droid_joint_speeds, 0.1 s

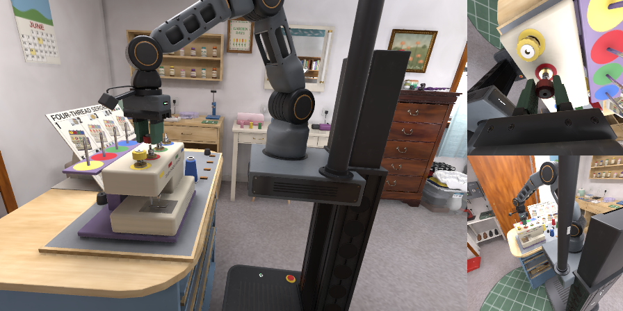R joints -34 23 102 -1 55 -46, 432 227 254, 0 0 -100, 99 -16 0, 28. Torso joints 579. Base. Camera 179 744 406, 8 -94 -33, -99 -10 5

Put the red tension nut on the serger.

[0.01, 0.04, 0.03, 0.00, -0.06, -0.01, 0.83, 0.000, 0.000, 0.000, 0.00]
